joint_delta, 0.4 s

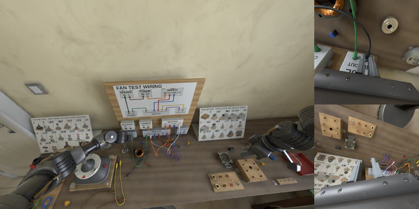R joints 68 89 -71 138 -77 -6 109, 325 -448 352, 17 11 -98, -48 88 1, 28. L joints 41 24 -68 70 -33 -48 94, 609 200 73, 47 0 -88, -1 100 -1, 9. Torso joints 921. Base. Camera 134 -6 864, 74 -6 -67, -7 -100 0

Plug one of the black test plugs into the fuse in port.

L503491495472515515486491 B500500500
